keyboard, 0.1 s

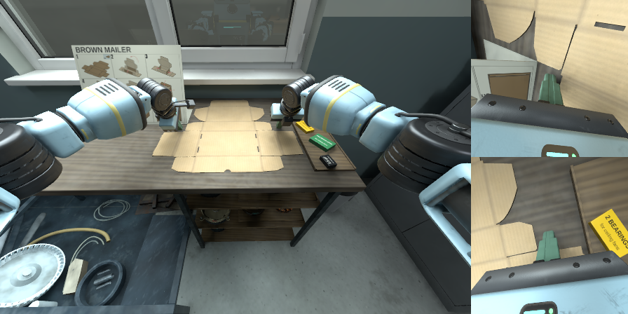R 184 373 563, 0 87 49, 100 1 -1, 0. L -233 373 550, 0 87 50, 0 50 -87, 0. Base. Head 0 45. Camera 1148, 0 71 71, 100 0 0

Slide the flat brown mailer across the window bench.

-
